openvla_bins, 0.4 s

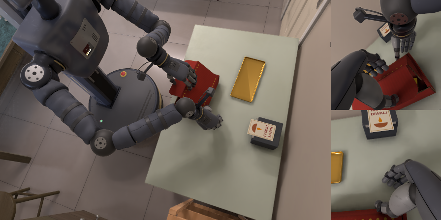R 208 11 970, 29 -25 92, 67 74 -2, 40, tips 15 19 124, 21 74 125, 4 74 125, -12 75 121, -28 77 109. L 69 -104 920, 25 37 89, -87 -31 38, 56, tips 15 -11 124, 21 -82 125, 4 -82 125, -12 -82 121, -28 -84 109. Base. Camera 989, -16 -34 -93

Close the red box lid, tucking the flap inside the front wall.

128 128 128 128 128 128 105 128 128 128 128 128 128 128 128 128 128 128 128 128 128 128 137 137 142 129 127 130 147 128 128 128 128 128 128 128 128 128 128 128 128 128 128 128 128 128 128
